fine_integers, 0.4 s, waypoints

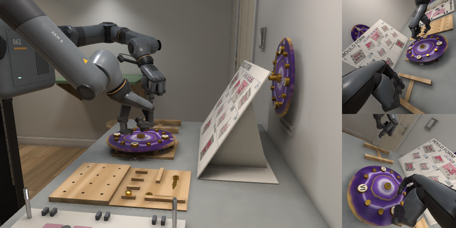R 535 -135 59, 1 -1 -100, 68 74 0, 16, tips 17 24 108, 26 69 109, 6 44 75, -13 40 67. L 507 156 101, 0 0 -100, -80 60 0, 0, tips 23 -44 81, 24 -48 124, 6 -44 75, -13 -40 67. Base. Camera 765 -876 313, -17 95 -25, 98 18 0
53468,-13459,5893,11343,29173,-95,1606,1737,2360,10756,2595,6872,10927,560,4361,7476,-1311,4028,6655,50688,15554,10131,14016,-28069,-40,0,2317,-4382,8076,2352,-4761,12399,560,-4380,7529,-1308,-4005,6715,0,0,0

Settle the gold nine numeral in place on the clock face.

53163,-4524,6542,12031,28917,-118,1619,1748,2366,10757,2638,6875,10924,560,4363,7488,-1330,4007,6611,50713,15633,10105,14014,-28065,-27,0,2316,-4410,8083,2348,-4615,12375,560,-4378,7519,-1297,-4006,6729,0,0,2
